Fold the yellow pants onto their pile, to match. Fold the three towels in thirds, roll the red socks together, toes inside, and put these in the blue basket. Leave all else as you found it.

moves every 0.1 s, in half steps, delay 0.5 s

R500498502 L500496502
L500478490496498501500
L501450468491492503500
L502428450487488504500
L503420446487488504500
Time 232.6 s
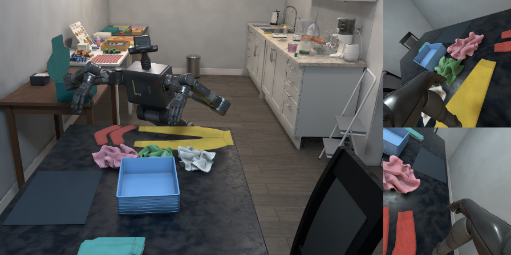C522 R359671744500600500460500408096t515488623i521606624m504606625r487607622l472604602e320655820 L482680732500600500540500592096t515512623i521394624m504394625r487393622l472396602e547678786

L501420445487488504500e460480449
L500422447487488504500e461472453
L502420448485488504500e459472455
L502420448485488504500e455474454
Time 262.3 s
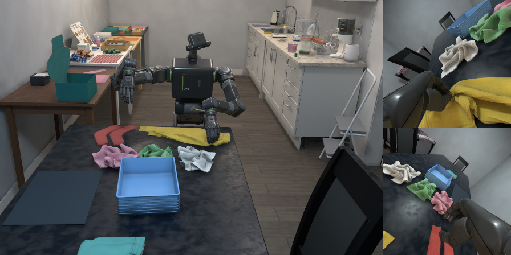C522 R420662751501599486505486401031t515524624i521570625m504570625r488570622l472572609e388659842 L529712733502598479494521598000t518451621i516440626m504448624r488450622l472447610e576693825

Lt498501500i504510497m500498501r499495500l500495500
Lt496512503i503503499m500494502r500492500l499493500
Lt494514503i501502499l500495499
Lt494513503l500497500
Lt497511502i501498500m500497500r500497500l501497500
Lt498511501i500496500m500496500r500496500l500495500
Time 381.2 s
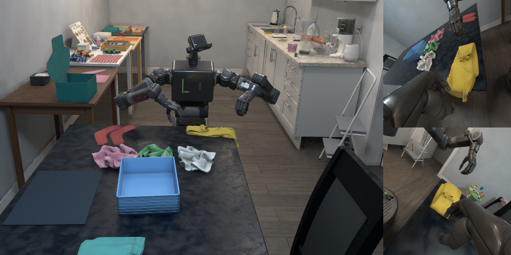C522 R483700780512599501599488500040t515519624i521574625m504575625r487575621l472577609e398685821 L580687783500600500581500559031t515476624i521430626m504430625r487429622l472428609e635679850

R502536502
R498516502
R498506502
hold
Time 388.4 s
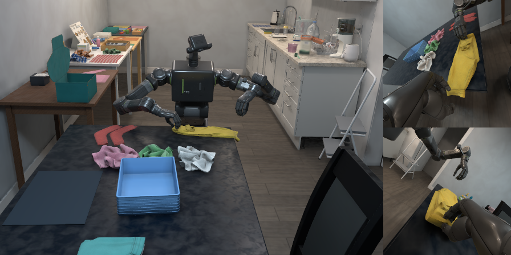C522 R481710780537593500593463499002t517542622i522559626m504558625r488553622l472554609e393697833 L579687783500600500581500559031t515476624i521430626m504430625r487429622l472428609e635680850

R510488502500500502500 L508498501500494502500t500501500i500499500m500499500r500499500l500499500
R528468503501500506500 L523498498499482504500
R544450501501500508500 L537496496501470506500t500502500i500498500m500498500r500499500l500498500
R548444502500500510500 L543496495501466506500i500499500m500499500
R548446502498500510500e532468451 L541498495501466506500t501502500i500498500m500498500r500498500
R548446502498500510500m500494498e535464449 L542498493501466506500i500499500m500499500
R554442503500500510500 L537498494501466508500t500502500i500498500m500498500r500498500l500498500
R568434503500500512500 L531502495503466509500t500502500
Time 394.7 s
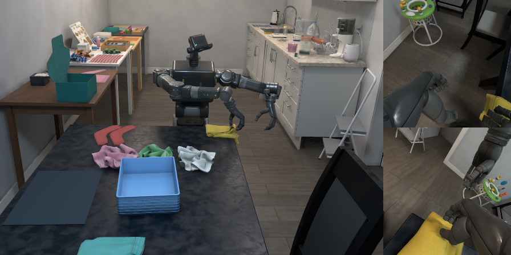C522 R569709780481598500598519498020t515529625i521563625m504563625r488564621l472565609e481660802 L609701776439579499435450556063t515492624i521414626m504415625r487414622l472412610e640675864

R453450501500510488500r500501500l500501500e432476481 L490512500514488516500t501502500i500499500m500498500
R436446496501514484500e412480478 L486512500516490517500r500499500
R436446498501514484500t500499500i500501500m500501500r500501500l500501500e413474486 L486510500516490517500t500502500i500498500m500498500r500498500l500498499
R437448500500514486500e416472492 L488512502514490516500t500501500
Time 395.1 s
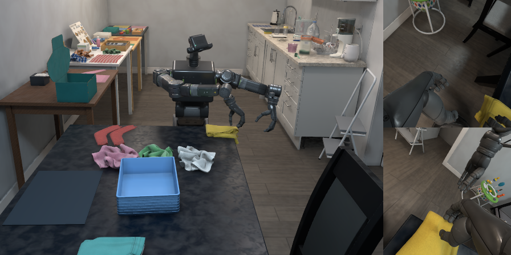C522 R569703780483599500599517498026t515526624i521567625m504567625r488568622l472570609e479657802 L609704776429570499437437545063t515492624i521414626m504415625r487414622l472412610e639678862

R439450500498512486500e419476497 L489510502514490514500t500501500i500498500l500497499
R431462501498514489500 L486512502512492512500t500501500m500499500
R421472501499514492500 L482508499509494509500t500502500i500498500m500499500r500499500
R416478503499516492500 L480508501507496509500
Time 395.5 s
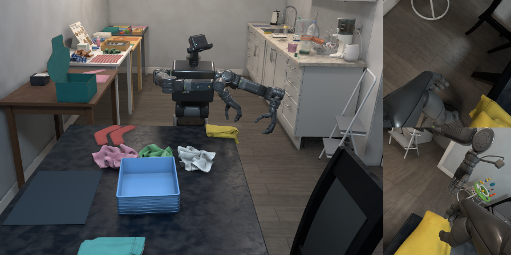C522 R562693780491600500599509492030t515524624i521569625m504569625r488570622l472572609e467650799 L607706775421561499442425533065t515493624i521414626m504413625r487413622l472412610e638680860

R416480503499516494500 L479508503507496509500m500498500r500498500l500498499
R416478503497516493500e414490518 L481508503507496509500t500501500
R416478503497514493500 L482508501507496507500t500501500i499499500l500498499
R416480503499514494500 L482506501507498507500t500501500
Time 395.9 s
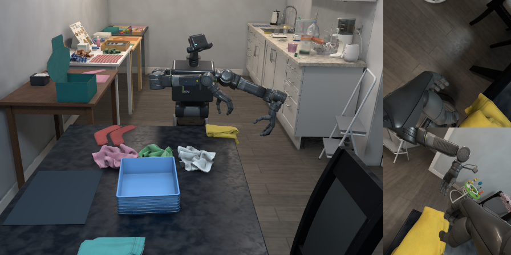C522 R550684779500600499598499483031t515524624i521570625m504570625r487571622l472572609e449645798 L605709775415552499449417521068t515494624i522412626m504412625r487411622l473411609e637683858

R418480503499514494500 L480506501507498509500t500502500i500498500m500499500r500499500l499496499
R418480503499516494500 L482508501507498509500
R416480503499516494500e425500538 L482510501507496507500m500498500r500498500l499496498
R415478502497516493500e424500544 L480508501507496507500
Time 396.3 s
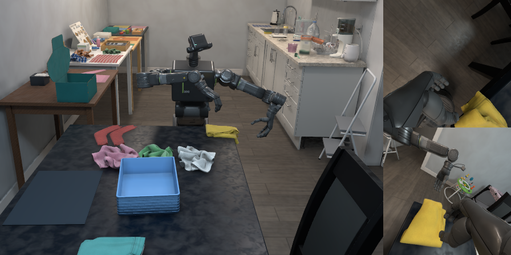C522 R534680779506600498596494472031t515524624i521570625m504570625r487571622l472572609e431644800 L601711775411546499454413516071t515496624i522410626m504410625r487410622l473410609e636685857

R416480505497514493500e428504547 L480508501507496509500t500501500i500499500l500497499
R418480503497514493500e431508550 L482508501507496509500
R418480503499516494500e432508554 L482508501507496509500t500502500i500498500m500499500r501499500
R416478503499516492500e438510557 L480506501507498509500
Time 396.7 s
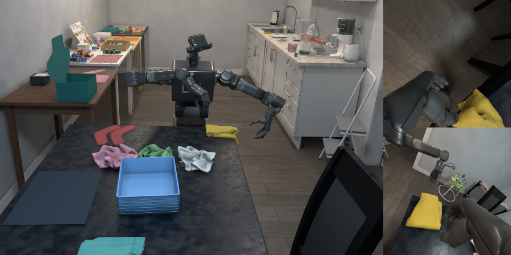C522 R518677779510599496592489462031t515524624i521570625m504570625r487571622l472572609e414644806 L597712775409541500459409511074t515497624i521409626m504409625r487409622l473409609e634687856

R422482504499514494500e447508554 L481508503507498507500
R451488502499508496500e468504535 L488502502505498505500
R479494503e488502514 L496500501
Re502502498
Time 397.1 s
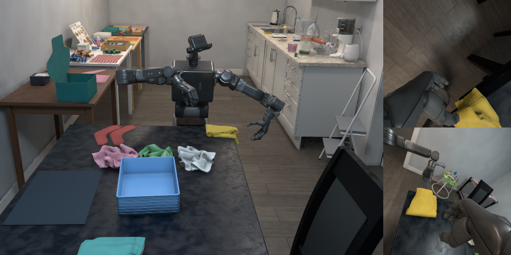C522 R501673779514599492587484453031t515524624i521570625m504570625r487571622l472572609e399645816 L593715775407536499464407505076t515498624i521408626m504408625r487407622l473407608e633690855

hold
hold
L489500502t500503500i500497500m500497500r500497500l500497499
L482502501
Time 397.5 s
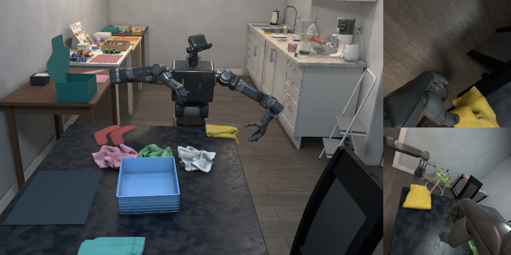C522 R487669779518598490581479445031t515524624i521570625m504570625r487571622l472572609e388647826 L590716775405531499469405500078t515500624i521407626m504407625r488407622l472405607e632692854

L478504500500500498500t500505500i500495500m500494500r500494500l500495498
L478504498t500502500i500498500m500497500r500497500l500497499
L478504498t500505500i500495500m500494500r500494500l500495498
L476504500t500503500i500498500m500497500r500497499l500498499
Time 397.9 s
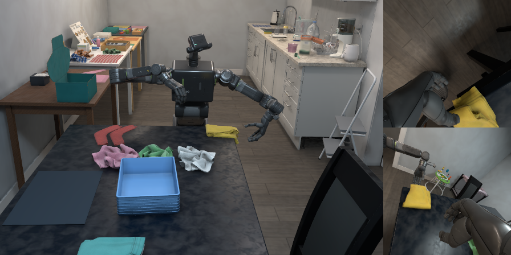C522 R487669780518598490581479445031t515524624i521570625m504570625r487571622l472572609e388647826 L590716775405530499470405500078t515500624i521407626m504407625r488407622l472405607e632692854

L465502500t500504500i500497500m500496500r500496499l500497498
L453500501i499499500
L447498502r500498500
L445496501t500501500i500498499m500498500
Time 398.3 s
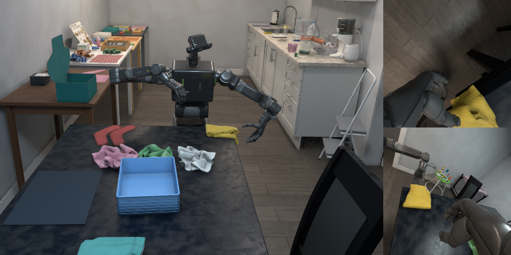C522 R487669780518598490581479445031t515524624i521570625m504570625r487571622l472572609e388647826 L586717774405531499469405499088t515505624i521401626m504402625r488401622l472401605e631693853

L447496502t500501500l499496498
L449494500l499496498
L467484501
L486470502
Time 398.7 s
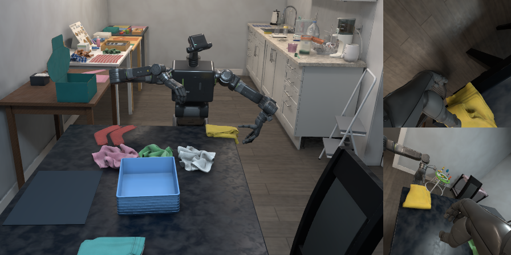C522 R487669780518598490581479445031t515524624i521570625m504570625r487571622l472572609e388647826 L580718774405531499469405499096t515508624i521399626m504398625r488397621l473400605e630695852

L498464502
L500464502t500499500i500497499m501502500r500501500l500501500
L500468502
L502472502t500498500i500498499m500502500r500502500l500501501
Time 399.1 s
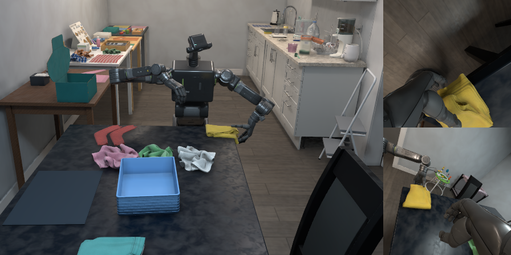C522 R487669780518598490581479445031t515524624i521570625m504570625r487571622l472572609e388647826 L569718774405531499469405499096t515510624i521401626m503396625r488396621l472399604e627697849

L500474502t500495501r500505500l499501501
L500478502t500499500i500497499m500501500r500501500l499498499
L500486502
Lt500502500
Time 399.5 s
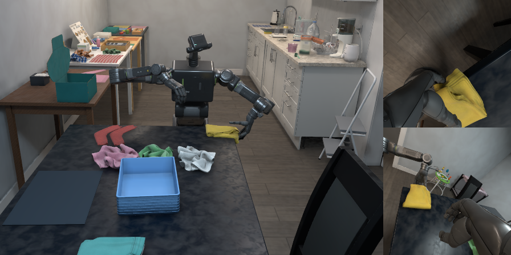C522 R487669780518598490581479445031t515524624i521570625m504570625r487571622l472572609e388647826 L568712774405531499469405499096t515509624i521401626m504396625r488396621l472398604e627696847

hold
hold
hold
hold
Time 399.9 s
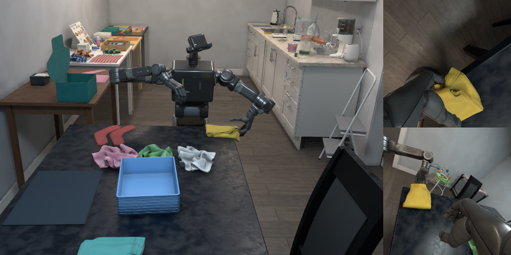C522 R487669780518598490581479445031t515524624i521570625m504570625r487571622l472572609e388647826 L568708774405531499469405499091t515506624i521403627m504398625r488400621l472401605e627694846

hold
hold
hold
hold
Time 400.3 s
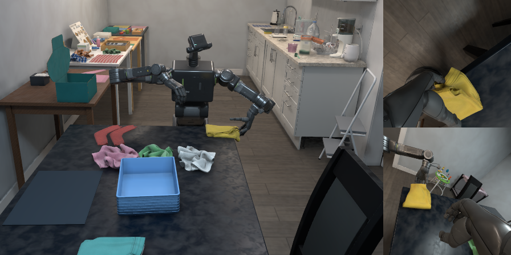C522 R487669780518598490581479445031t515524624i521570625m504570625r487571622l472572609e388647826 L568707774405531499469405499093t515508624i521401626m504398625r488398621l472400605e627694846

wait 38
L500500502t500497500i500499499m500503500r500503500l500501500
L500502502t500495500i500500499m500505500r500505500l500503501
L500502502i500500499m500505500l500502501
L502502502t500496500i500501499m500505500r500505500l500501501
L502502502t500499500i500499499m500501500r500502500l500499499
L502504500t500492501i500496499m500502500r500502500
L500504500t500498500i500491498m500502500r500503500l499500500
L500504502t500497500i500497498m500505500r500506500l500504502
